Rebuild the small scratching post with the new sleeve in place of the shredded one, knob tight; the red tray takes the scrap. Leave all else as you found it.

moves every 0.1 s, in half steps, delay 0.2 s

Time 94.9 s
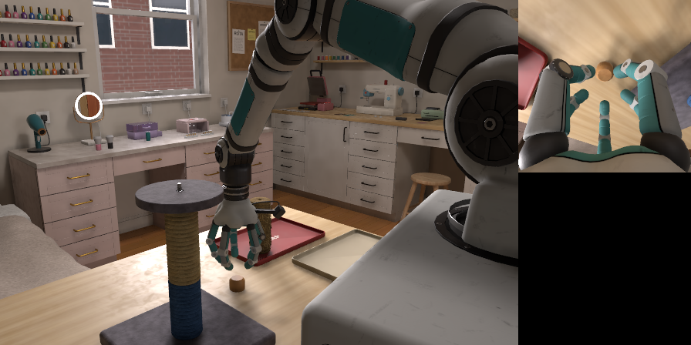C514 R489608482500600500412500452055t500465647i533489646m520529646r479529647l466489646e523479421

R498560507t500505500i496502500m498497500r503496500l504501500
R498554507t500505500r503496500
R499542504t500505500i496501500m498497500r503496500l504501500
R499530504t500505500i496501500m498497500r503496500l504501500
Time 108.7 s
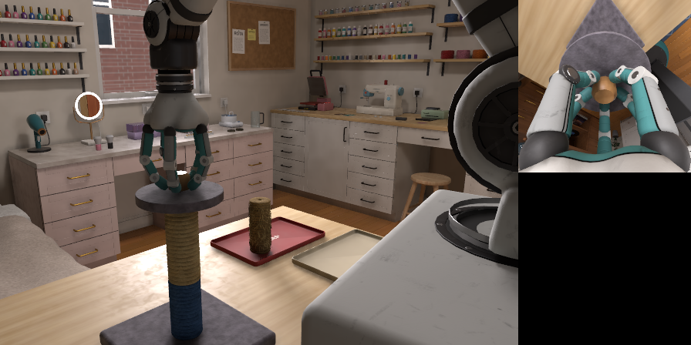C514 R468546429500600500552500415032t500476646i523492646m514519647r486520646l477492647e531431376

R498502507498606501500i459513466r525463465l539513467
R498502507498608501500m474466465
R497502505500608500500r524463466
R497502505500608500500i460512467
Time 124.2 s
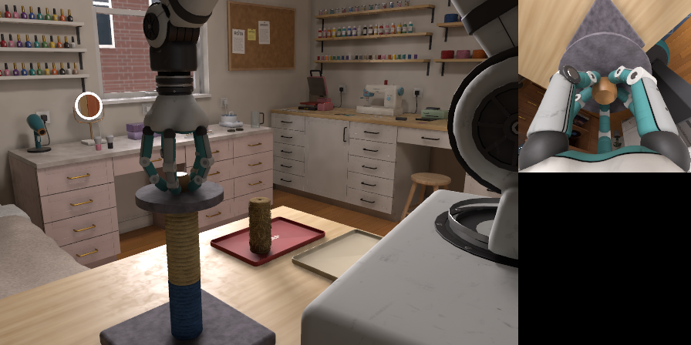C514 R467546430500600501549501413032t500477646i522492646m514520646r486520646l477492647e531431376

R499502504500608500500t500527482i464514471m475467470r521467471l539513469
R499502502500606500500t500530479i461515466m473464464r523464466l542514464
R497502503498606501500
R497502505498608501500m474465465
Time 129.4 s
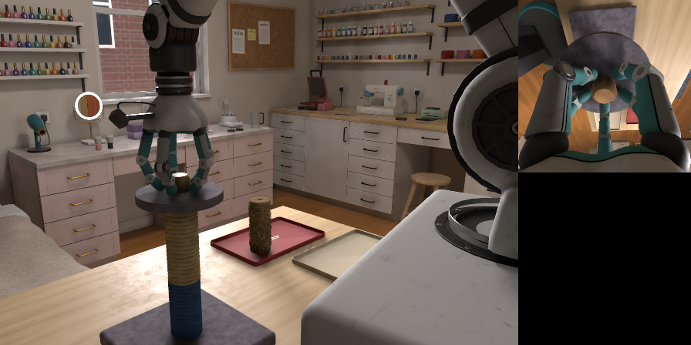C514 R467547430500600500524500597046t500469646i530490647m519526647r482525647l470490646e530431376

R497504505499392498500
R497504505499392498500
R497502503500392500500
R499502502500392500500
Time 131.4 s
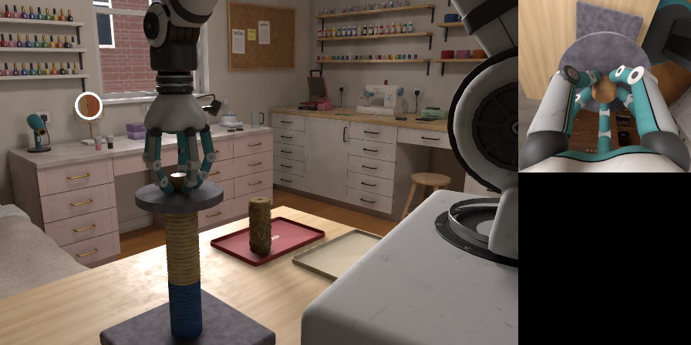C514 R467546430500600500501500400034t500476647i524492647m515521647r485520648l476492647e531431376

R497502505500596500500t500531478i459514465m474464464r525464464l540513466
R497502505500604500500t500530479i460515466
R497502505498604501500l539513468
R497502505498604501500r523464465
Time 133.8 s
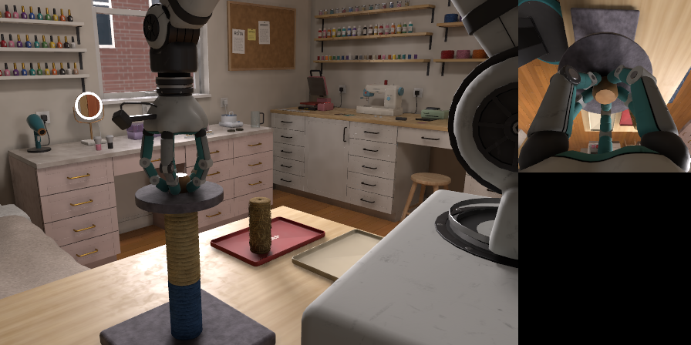C514 R468547429500600500519500598030t500478645i522491646m515518646r489520646l478494645e530431376

R498502507500556500500
R498502507500556500500
R498502507500540500500i463522465m470467465r518460465l539508469
Ri463524465l540505469
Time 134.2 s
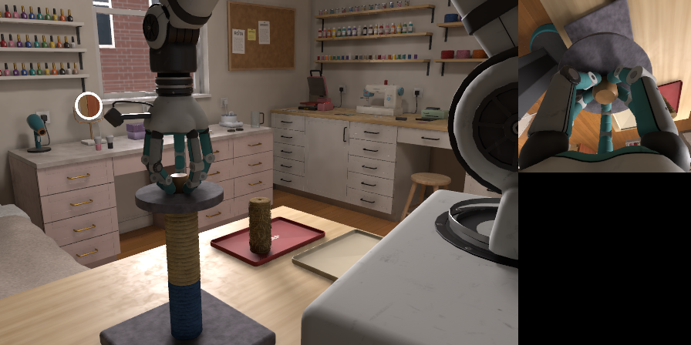C514 R467547429500600500551500586030t500478645i521491646m516518646r489520646l478495645e530431376

hold
Rt501530479i464525465m469468465r516459465l540504469
R498502507500504500500
R498502507498528501500
R499502509498556501500t501529479i464526465m468469464r515458464
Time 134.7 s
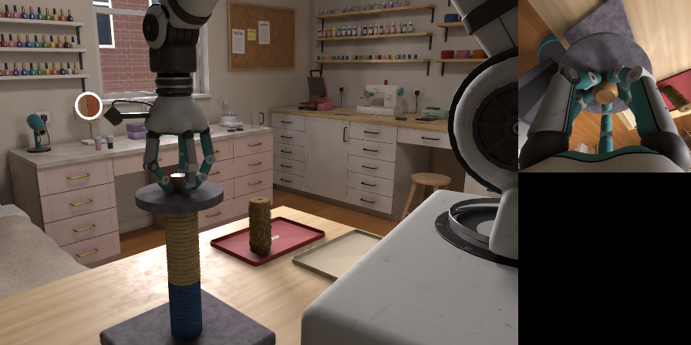C514 R467547429500600500564500577030t500478645i521490646m516517646r490521646l478494645e530431376

R498502507500550500500
R500502506500526500500
Rt501531479i462514468m467471466r514457465l540507469
Rt501531479
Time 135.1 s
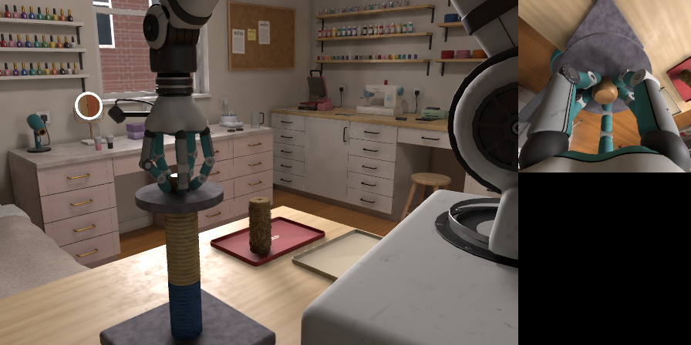C514 R467547429500600500581500559030t500477646i523499645m516516646r490521645l478493645e530431377

Rt501527482i466512474m470474471r516461467l535508474
Rt500512494i484506491m487487491r505481491l517503492
R498502507500504500500t500499500i500501500m500499500r500500501l501500500
R498502507500502500500i500501500m500501500r499500500l500499500
R497502505i501501500r500500499
R499504504499500498500t500501499m500501499r500500499l501500499
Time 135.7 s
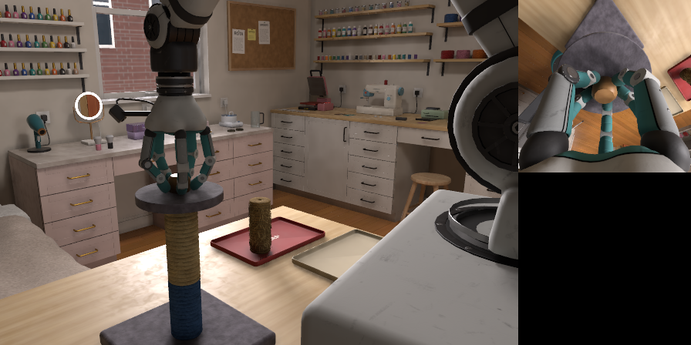C514 R467547430499600500582500557033t500475646i524498646m518516646r490522647l476493646e530431377

Rt500499499i502500499m501502499r499501499l500500499
R497504505500498500500t500495500i505497500m503506500r495504500l496498500
R497502505t500498500i502496500m500504501r496501500l498499500
R499494504500496500500t500496501i503495501m501505501r495502501l496498500
R499484502500492500500t500494500i505494500m502506500r494504500l494498500
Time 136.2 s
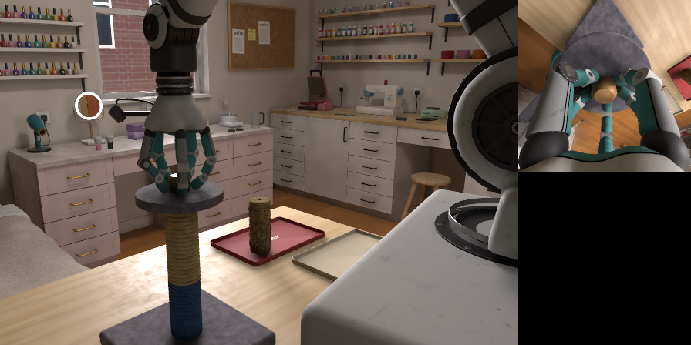C514 R467547430500600500582500558038t500472646i527498645m519519646r488524646l474492646e530431377

R499466502500488500500t500491500i508494500m504509500r493507500l491497500
R501448502500484500500t500489500i510494500m505510500r492508500l489496500
R507438496506480505500t500489501i511495501m506510501r492509501l489496501
R517436487509476510500t500489500i512495500m507510500r492509500l489496500
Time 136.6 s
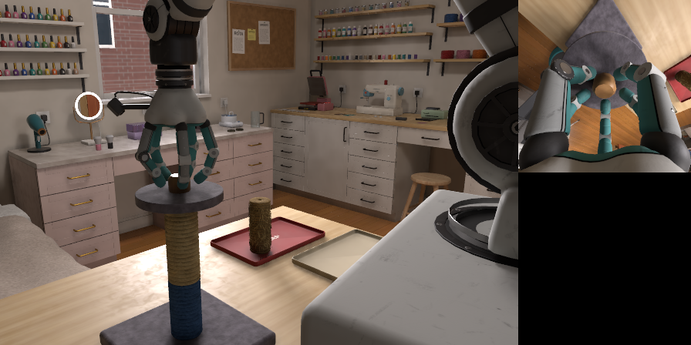C514 R467542430500600500579500562052t500465646i532491646m521526646r481528646l468490646e532430375

R528444477515478514500t500489500i512496500m507510500r493509500l489496500
R535458471520480517500t500489500i511496500m507510500r493510500l488496500
R536468468522482518500t500489500i511496500m507510500r493510500l488497500
R536470468522482518500t500488500i511496500m507510500r493510500l488497500
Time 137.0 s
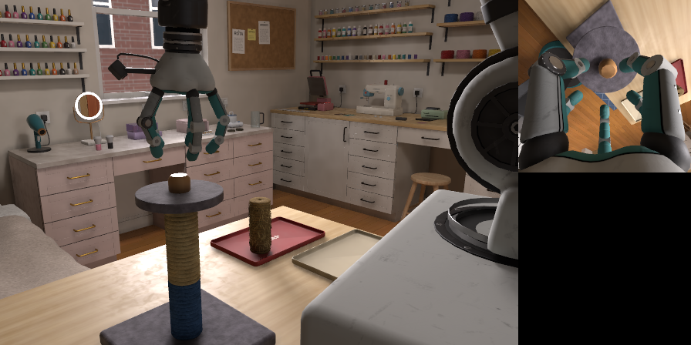C514 R471529426492599507568500574080t500451647i546485646m528538647r472539646l455485646e543424365

R536468468524482518500t500488500i511496500m507510500r493509500l489497500
R536468468524484516500t500489500i511496500m507510500r493509500l489496500
R532474474521486514500t500489500i511496500m507509500r493509500l489496500
R519488488513490509500t500489500i511497500m507509500r493510500l489496500
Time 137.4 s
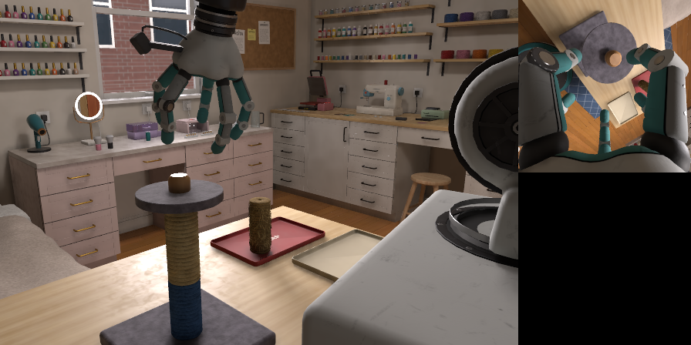C514 R478522420479595521558496581105t500438647i557481647m536549647r465549647l443482647e560420347

R506498500t500489500i511497500m506509500r493510500l489496500
Rt500489500i511497500m506509500r493509500l489496500
R498504507t500491501i511496500m506509500r493509500l489497500
Rt500493501i510497500m506508500r494508500l491497500
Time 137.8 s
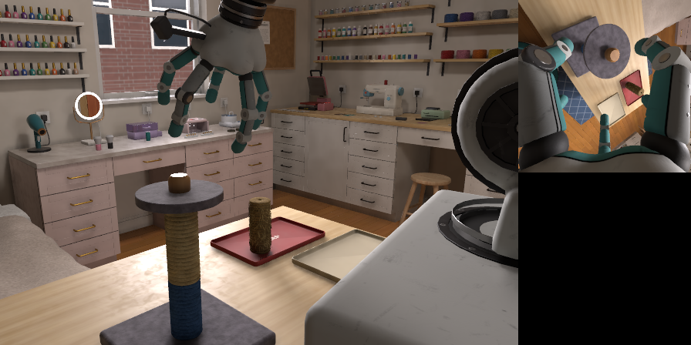C514 R483516414468589531552489585138t500422647i572476647m545562647r455562647l427476647e571421337

Rt500495500
Rt500497499m502502500r499502500
hold
hold
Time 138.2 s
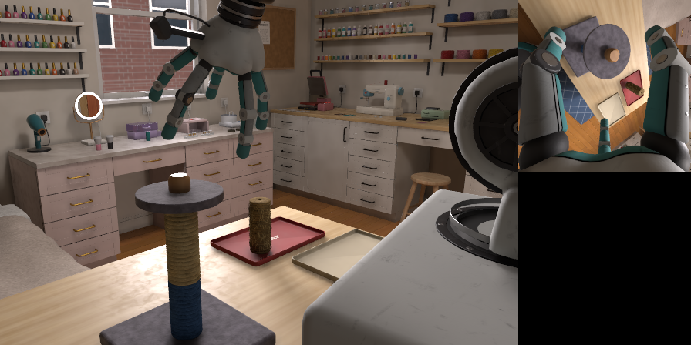C514 R483517415468590531552489585158t500411648i585472647m553572647r447573647l415472647e571421337

hold
hold
hold
hold
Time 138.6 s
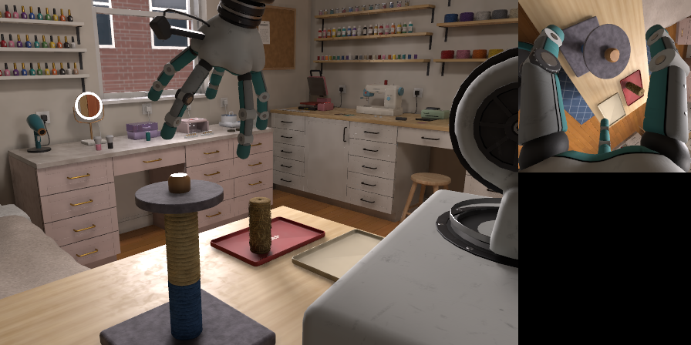C514 R483517415468590531552489585158t500410647i586472647m553573647r447573647l415472647e570421337

hold
hold
hold
hold
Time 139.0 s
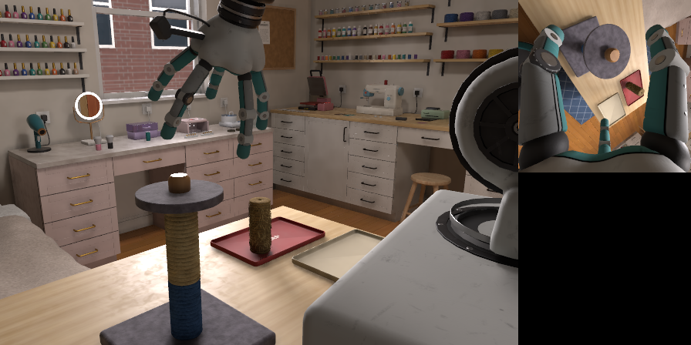C514 R483517415468590531552489585158t500410647i586472647m553573647r447573647l415472647e570421337

hold
hold
hold
hold
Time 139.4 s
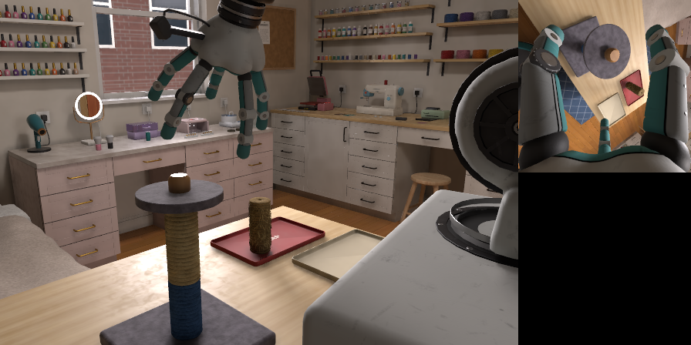C514 R483517415468590531552489585158t500410647i586472647m553573647r447573647l415472647e570421337

done
